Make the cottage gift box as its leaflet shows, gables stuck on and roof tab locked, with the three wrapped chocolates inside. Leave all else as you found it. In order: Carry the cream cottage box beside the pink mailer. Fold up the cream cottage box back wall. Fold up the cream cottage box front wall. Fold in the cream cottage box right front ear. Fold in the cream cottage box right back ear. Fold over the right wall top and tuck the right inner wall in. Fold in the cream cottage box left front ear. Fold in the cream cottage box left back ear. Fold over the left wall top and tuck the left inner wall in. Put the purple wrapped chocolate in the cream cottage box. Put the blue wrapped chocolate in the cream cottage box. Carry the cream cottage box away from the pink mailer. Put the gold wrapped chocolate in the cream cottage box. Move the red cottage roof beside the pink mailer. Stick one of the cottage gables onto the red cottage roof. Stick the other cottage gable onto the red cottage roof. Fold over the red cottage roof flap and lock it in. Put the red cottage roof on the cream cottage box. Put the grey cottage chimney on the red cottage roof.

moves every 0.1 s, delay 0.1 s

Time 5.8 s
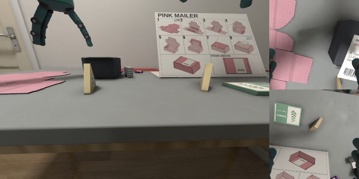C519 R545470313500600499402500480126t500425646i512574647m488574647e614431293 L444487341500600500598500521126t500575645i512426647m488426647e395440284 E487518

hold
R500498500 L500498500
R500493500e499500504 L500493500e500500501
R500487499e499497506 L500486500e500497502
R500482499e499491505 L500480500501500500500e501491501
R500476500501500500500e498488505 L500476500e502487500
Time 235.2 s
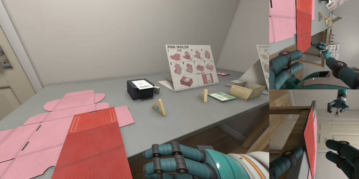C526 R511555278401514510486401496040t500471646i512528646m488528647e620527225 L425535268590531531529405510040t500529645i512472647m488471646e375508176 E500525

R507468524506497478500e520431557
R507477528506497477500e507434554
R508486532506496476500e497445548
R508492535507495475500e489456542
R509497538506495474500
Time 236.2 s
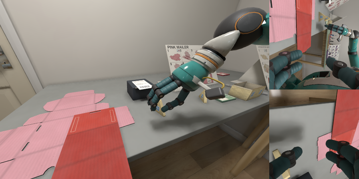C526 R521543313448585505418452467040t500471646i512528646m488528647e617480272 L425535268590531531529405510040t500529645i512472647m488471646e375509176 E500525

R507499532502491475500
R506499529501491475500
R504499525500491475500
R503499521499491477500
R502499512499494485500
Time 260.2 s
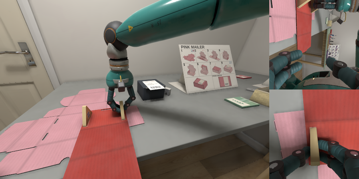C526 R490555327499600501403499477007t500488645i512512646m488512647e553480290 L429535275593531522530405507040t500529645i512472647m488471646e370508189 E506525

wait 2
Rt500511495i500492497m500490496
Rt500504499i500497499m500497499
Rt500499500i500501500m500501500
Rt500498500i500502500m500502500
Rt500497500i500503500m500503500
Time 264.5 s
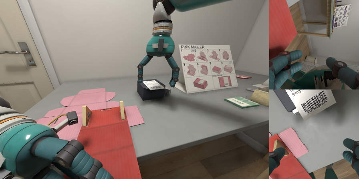C526 R523531335497600493599501484100t500441646i512558647m488558647e579469288 L488546270591531474530405492040t500529645i512472647m488471646e382531232 E506525

R517495505500460503500
R517495505500460504500
R517495504500459504500
R517495504500459504500
R517495505500459504500
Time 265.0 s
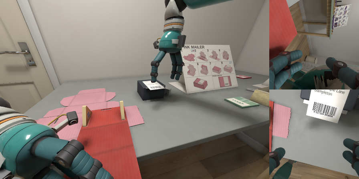C526 R533528337497599490582508557100t500441646i512558647m488558647e583468286 L488546270591531474530405492040t500529645i512472647m488471646e382531232 E506525

R517496505500459504500
R516496504500462504500
R510497502500477503500
R503498501500492501500
hold
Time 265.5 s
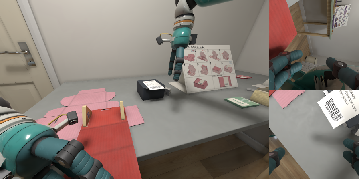C526 R541526339496599488529513595100t500441646i512558647m488558647e586468285 L488546270591531474530405492040t500529645i512472647m488471646e382531232 E506525

R499500500
B500500501
B501500508
B503500520
B505500535
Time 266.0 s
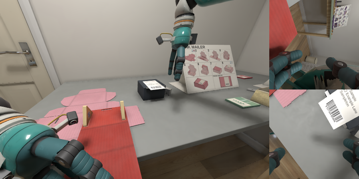C526 R541525339497599488527513595100t500441646i512558647m488558647e586468285 L488546270591531474530405492040t500529645i512472647m488471646e382531232 E506525

B506500548
B508501559
B509501567
B509500571
B509500571
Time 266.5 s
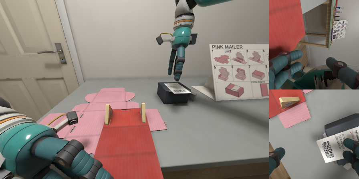C526 R541525339497599488528513595100t500441646i512558647m488558647e586468285 L488546270591531474530405492040t500529645i512472647m488471646e382531232 E506525

B509501569
B508501564
B507500555
B506500544
B504500531
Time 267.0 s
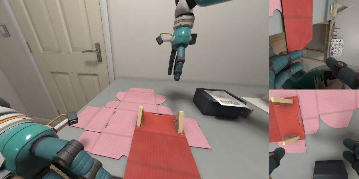C526 R541525339497599487528513595100t500441646i512558647m488558647e586468285 L488546270591531474530405492040t500529645i512472647m488471646e382531232 E506525

B502500517
hold
hold
hold
hold
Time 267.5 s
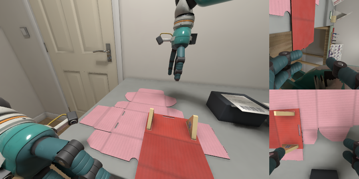C526 R541525339497599488528513595100t500441646i512558647m488558647e586468285 L488546270591531474530405492040t500529645i512472647m488471646e382531232 E506525

hold
R499518500 L499523501
R499535501 L498543502
R498543501 L498533501500499499500
R498540502501500500500
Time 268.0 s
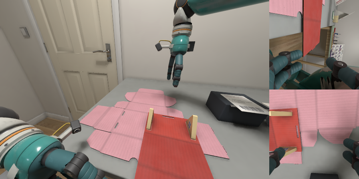C526 R540533339497599487527513595100t500441646i512558647m488558647e585472285 L488555270591531473530405492040t500529645i512472647m488471646e384533230 E506525

R498541501
R499539501
R499524500 L500500500
R500508500
hold
